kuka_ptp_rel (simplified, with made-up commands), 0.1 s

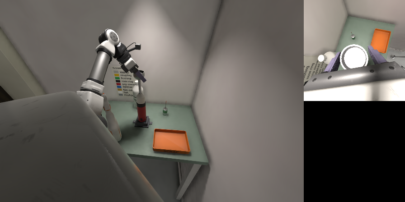R joints -96 99 52 61 71 105 43, 568 500 1263, 54 -22 -81, -37 -93 0, 80. Torso joints 670. Base. Head 46 35. Camera 231 64 1479, 57 59 -57, 72 -69 0

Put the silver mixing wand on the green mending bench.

PTP_REL {A1 2.07, A2 1.56, A3 2.28, A4 -4.98, A5 -1.92, A6 2.83, A7 6.48}
